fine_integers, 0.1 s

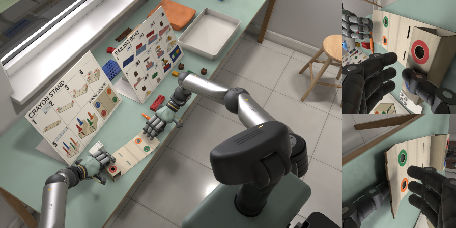R 618 -210 33, 1 82 -57, 1 57 82, 24, tips 0 -22 144, 23 20 147, 0 20 147, -23 20 147. L 629 25 72, 9 -83 -55, -4 55 -84, 7, tips 0 13 145, 23 -11 147, 0 -11 147, -23 -11 147. Base. Camera -32 379 1336, 41 -45 -79, -71 -71 3
61781,-20964,3313,201,27801,14450,2391,0,-2151,14446,2303,2019,14653,0,2010,14664,-2303,2008,14656,62931,2534,7158,-1182,27099,-14628,663,0,1309,14482,2303,-1143,14703,0,-1123,14675,-2303,-1123,14670,0,0,0

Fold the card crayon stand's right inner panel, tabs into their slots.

61857,-21000,3300,216,27788,14465,2368,0,-2140,14438,2303,1924,14650,0,1915,14661,-2303,1911,14654,62670,2523,6108,-1274,27142,-14720,2073,0,2709,14882,2303,-1162,14666,0,-1167,14679,-2303,-1170,14674,1,5,0
